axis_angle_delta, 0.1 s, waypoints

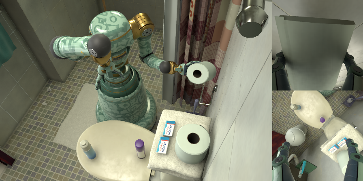R 444 -130 638, 0 0 -100, 0 100 0, 83, tips 0 -50 96, 0 49 97. L 398 290 392, 78 55 30, -55 37 75, 81, tips 0 43 98, 0 -49 96. Camera 951 -214 1284, -55 18 -82, 43 90 -9

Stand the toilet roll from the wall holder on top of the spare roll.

right position: 0.0 0.1 0.0; rotation: 0.12 -0.99 -0.05 0.1
left position: 2.9 -2.6 2.3; rotation: -0.45 -0.43 -0.79 13.8; gripper: 6.7; thumb: 0.0 -1.8 0.1; index: 0.0 2.6 0.4
